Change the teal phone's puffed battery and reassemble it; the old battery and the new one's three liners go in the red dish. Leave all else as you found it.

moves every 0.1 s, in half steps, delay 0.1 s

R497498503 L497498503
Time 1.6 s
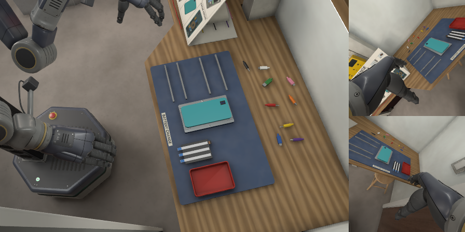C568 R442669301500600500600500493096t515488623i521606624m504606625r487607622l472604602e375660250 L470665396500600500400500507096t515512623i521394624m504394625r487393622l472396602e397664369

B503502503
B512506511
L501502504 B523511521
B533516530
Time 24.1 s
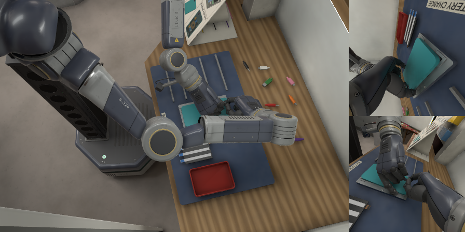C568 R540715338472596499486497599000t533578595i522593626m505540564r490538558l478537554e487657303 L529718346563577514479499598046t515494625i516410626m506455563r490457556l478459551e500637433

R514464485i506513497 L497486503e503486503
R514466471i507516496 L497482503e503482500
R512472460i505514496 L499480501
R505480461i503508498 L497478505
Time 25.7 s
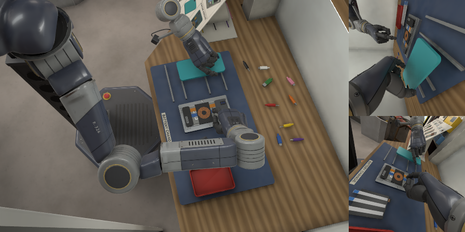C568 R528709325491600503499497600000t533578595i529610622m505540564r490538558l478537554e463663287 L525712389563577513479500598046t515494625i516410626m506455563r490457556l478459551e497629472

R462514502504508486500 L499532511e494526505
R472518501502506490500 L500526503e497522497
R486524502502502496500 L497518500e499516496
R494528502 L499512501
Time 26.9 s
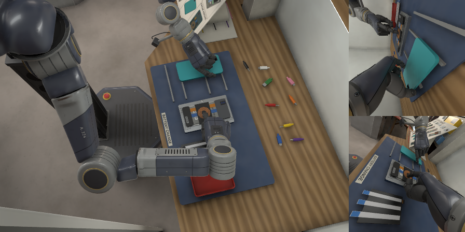C568 R521720324500600509504491600000t533578595i529616619m505540564r490538558l478537554e449673289 L525720391563577514479500598046t515494625i516410626m506455563r490457556l478459551e496636474

R498516507
Ri499494503
Ri499494503
Ri499493503 Lt502468496i502534496
Ri498491504 Lt502470497i501529499m500500501
Lt501487501i500513502m500501503r500501501l500500501
Ri498491504 Lt501501501i500497501m500501506r500503503
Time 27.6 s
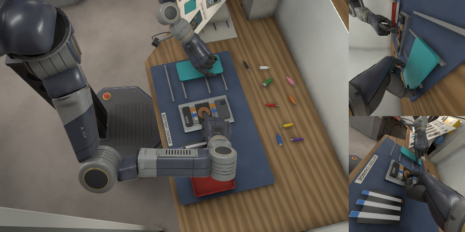C568 R521720325500599510503490599000t533578595i530614619m505540564r490538558l478537554e449673289 L525720391563577514479500598047t515494625i516410626m506455563r490457556l478459551e496636474

Ri498489504 Lt500514499i500490499m500499507r500501505l501501505
Ri498488504 Lt499516498i500486497m500500506r500501506l501502507
Lt499514497m500500506r500501504
Ri498488504 Lt500507498m500501504r500500502l500501504
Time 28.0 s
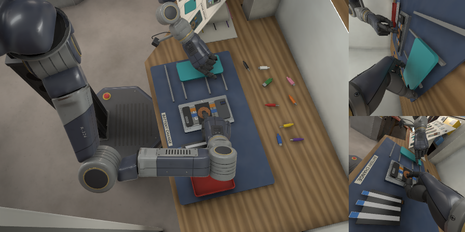C568 R521720325500599510503490599000t533578595i529613620m505540564r490538558l478537554e449673289 L525720391563577514479500598063t515505625i515400625m506455570r490459561l479460555e496636474

L499500501r500500502
Ri498488505 Lr500500502
Ri498487505 L499498501t500497501i500504501r500501503
Ri498486505 L497484497499496501500t500489501i500512501
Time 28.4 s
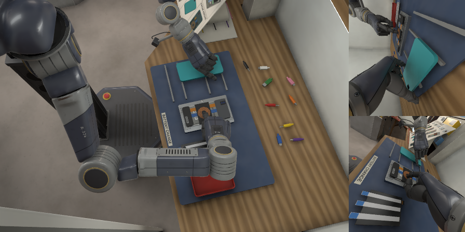C568 R521720325500599511503489599000t533578595i529612620m505540564r490538558l478537554e449673289 L525720391563577514479500598071t515512623i515396624m506456574r490459564l478461559e495636474

L498472491496492501500t500489501i500512500
Ri497486505 L493478480493484504500t500489500i500508499
Ri497485505 L489490472488474505500t500491496i500509488
L485496468485470508500t500489489i501512482e503536468
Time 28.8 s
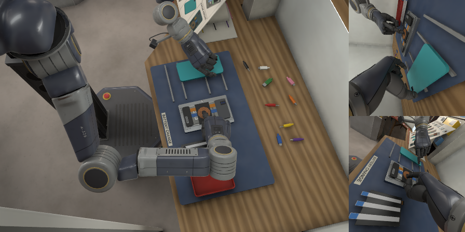C568 R521719325500599511503489599000t533578595i529612621m505540564r490538558l478537554e449673289 L524716388560579516470503595050t515499624i515411625m506456574r490460566l478461559e496635473

Ri498486504 L486496467485468508500t501488483i501510484
L486496467485468508500t500491486i501509493
L485498468485470508500t501488492i501510499
Ri497484504 L486496467487470506500t501489497i501505500
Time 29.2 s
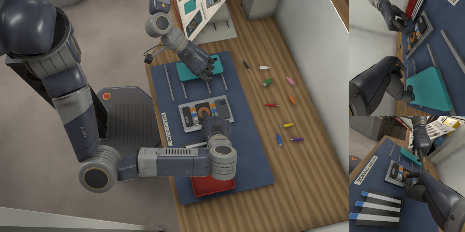C568 R521719325500599511503489599000t533578595i529612621m505540564r490538558l478537554e449673289 L520715380550584520447511584028t516484608i516426608m506456574r490460566l478461559e496644465

L486496467487468506500t501491499i501505500e497534454
L486496467485468508500t500498499i501505498m500500499r500500499e496532453
L486498467485468508500t500503500i500503500m500500501r500499500e491532454
Ri498484505 L485498468485468508500t500499500m500500501e490530453
